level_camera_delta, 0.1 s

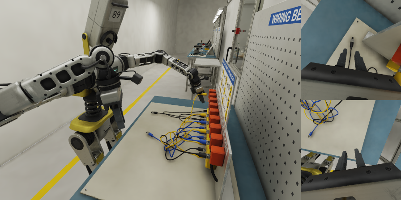R -92 268 464, 19 98 2, 13 -1 -99, 24. L 361 442 1071, 42 91 3, 6 0 -100, 24. Base. Camera 530, 0 38 92, 100 0 0

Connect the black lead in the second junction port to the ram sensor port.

R500500500 L521543497500501500500 B500500500
